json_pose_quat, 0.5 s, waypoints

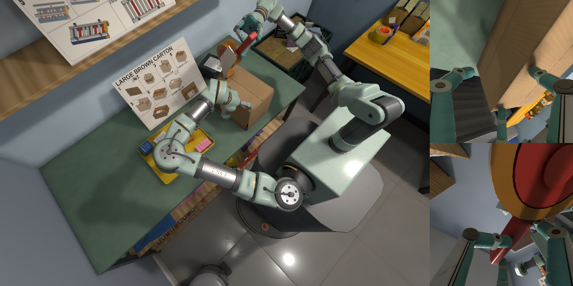R 525 -81 1230, -27 96 -2, -87 -26 -42, 81, tips 0 10 123, 37 35 147, -72 46 146. L 429 17 1006, 0 -49 -87, 87 -43 24, 105, tips 0 61 146, 52 -30 146, -54 -29 146. Base. Camera 86 421 1782, 33 -24 -91, -68 -73 -5
{"right": {"position": [0.525, -0.081, 1.230], "rotation": [0.532, -0.647, 0.299, 0.457], "gripper": 0.081, "thumb": [0.000, 0.010, 0.123], "index": [0.037, 0.035, 0.147], "middle": [-0.072, 0.046, 0.146]}, "left": {"position": [0.429, 0.017, 1.006], "rotation": [0.218, 0.836, 0.488, -0.127], "gripper": 0.105, "thumb": [0.000, 0.061, 0.146], "index": [0.052, -0.030, 0.146], "middle": [-0.054, -0.029, 0.146]}, "base": [0.000, 0.000, 0.000]}

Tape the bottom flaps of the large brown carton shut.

{"right": {"position": [0.526, -0.081, 1.227], "rotation": [0.530, -0.643, 0.302, 0.463], "gripper": 0.066, "thumb": [0.000, 0.025, 0.105], "index": [0.031, 0.010, 0.146], "middle": [-0.070, 0.028, 0.149]}, "left": {"position": [0.459, 0.017, 1.000], "rotation": [0.210, 0.838, 0.488, -0.121], "gripper": 0.100, "thumb": [0.000, 0.059, 0.147], "middle": [-0.045, -0.033, 0.147]}, "base": [-0.025, 0.000, 0.000]}
